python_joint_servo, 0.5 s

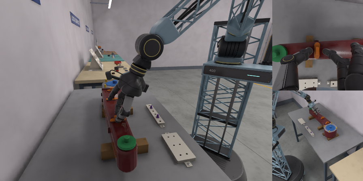R joints -14 51 -39 96 35 26 89, 826 -235 169, 26 -29 -92, -61 -79 8, 31, tips 0 -28 175, 30 110 168, 0 26 177, -30 109 169. Torso joints 572. Camera 1149 125 441, -72 -60 -34, -64 76 1
arm.servo_j([-0.244, 0.883, -0.677, 1.667, 0.604, 0.447, 1.556])
arm.gripper.move(0.031)
arm.move_thumb(0.000, -0.028, 0.175)
arm.move_index(0.030, 0.110, 0.168)
arm.move_middle(0.000, 0.026, 0.177)
arm.move_ring(-0.030, 0.109, 0.169)
torso.move(0.572)

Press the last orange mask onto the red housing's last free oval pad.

arm.servo_j([-0.332, 0.740, -0.744, 1.819, 0.561, 0.445, 1.554])
arm.gripper.move(0.048)
arm.move_thumb(0.000, -0.037, 0.176)
arm.move_index(0.030, 0.124, 0.157)
arm.move_middle(0.000, 0.034, 0.178)
arm.move_ring(-0.030, 0.124, 0.158)
